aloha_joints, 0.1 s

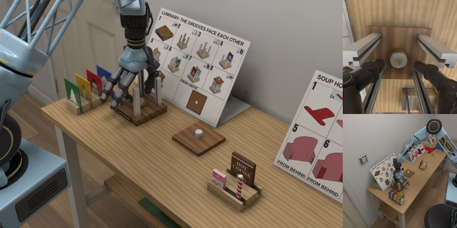R joints 15 40 29 109 -30 39 -133, 679 82 79, -1 0 -100, -97 25 1, 52, tips 0 -39 176, 30 123 158, 0 36 178, -30 122 159. Torso joints 515. Camera -317 -746 875, 68 47 -57, 57 -82 -1
[0.267, 0.700, 0.515, 1.905, -0.519, 0.683, -2.329, 0.34, 0.000, -0.039, 0.176, 0.030, 0.123, 0.158, 0.000, 0.036, 0.178, -0.030, 0.122, 0.159, 0.515]

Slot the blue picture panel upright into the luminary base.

[0.306, 0.637, 0.565, 1.894, -0.472, 0.760, -2.367, 0.34, 0.000, -0.039, 0.176, 0.030, 0.125, 0.157, 0.000, 0.036, 0.178, -0.030, 0.124, 0.158, 0.515]
